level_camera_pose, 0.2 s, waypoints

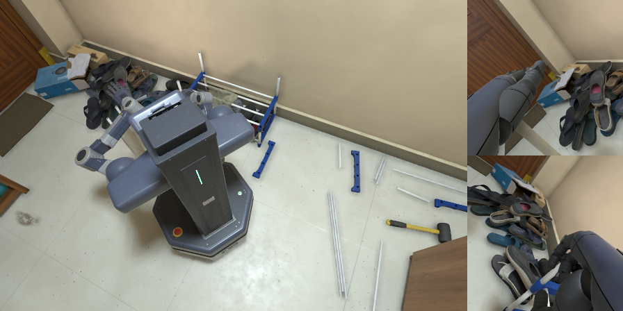R -353 1238 1030, -27 94 22, -71 -34 61, 18, tips 17 24 106, 17 70 108, 7 43 74, -10 40 66, -22 39 59. L -619 1088 940, -31 88 36, 57 48 -67, 28, tips 56 -104 75, 26 -140 101, 4 -153 102, -17 -145 97, -40 -123 85. Base. Camera 1586, -5 88 48, 100 5 0
R412809508473594522429466561018t500500500i500500500m500500500r500500500l500500500 L345772485469588536557548433028t500500500i500500500m500500500r500500500l500500500 B500500500

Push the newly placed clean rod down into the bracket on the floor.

R412810508473594522429466561018i500501500l501500499 L345775486470588536557547433028t500499499i500497496
